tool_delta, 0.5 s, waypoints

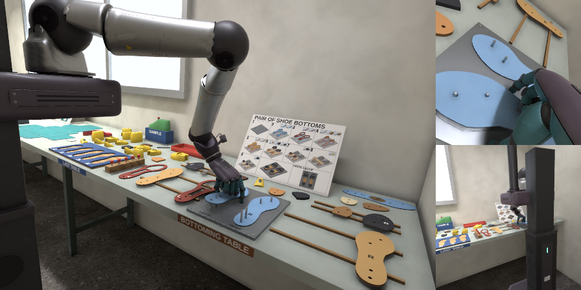R 65 355 775, 6 99 9, 82 0 -57, 55, tips 15 -1 123, 15 94 125, 6 43 75, -10 40 66, -21 39 59. Base. Camera 378, 2 23 97, 100 -7 0

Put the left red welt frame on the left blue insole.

R505499445500500500494t500504501i500496500m500500499r500500500l500500501 B500500500
